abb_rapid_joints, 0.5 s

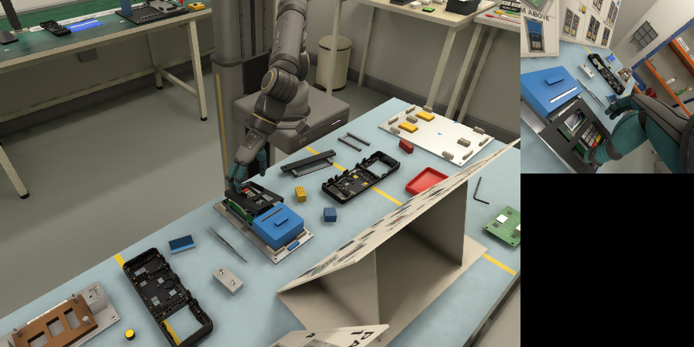R joints 26 12 -23 112 -35 32 64, 327 -370 86, 0 0 -100, 7 -100 0, 64, tips 13 1 104, 18 77 105, 4 78 105. Torso joints 442. Base. Camera 833 -751 637, -59 48 -64, 64 77 -2
MoveAbsJ [25.6,11.9,-23.2,111.8,-34.6,31.9,64.1], vmax, fine, tool0;
g_MoveTo 63.8;
Set_thumb [12.6,1.0,104.5];
Set_index [17.6,77.2,105.3];
Set_middle [3.8,77.5,105.2];
Set_torso [442.3];
Set_base [0.0,0.0,0.0];

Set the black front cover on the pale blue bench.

MoveAbsJ [18.4,8.7,-29.3,120.9,-55.6,23.8,88.3], vmax, fine, tool0;
Set_thumb [12.7,1.6,104.3];
Set_index [17.7,77.1,105.5];
Set_middle [3.8,78.0,105.1];
Set_base [0.0,0.1,0.0];
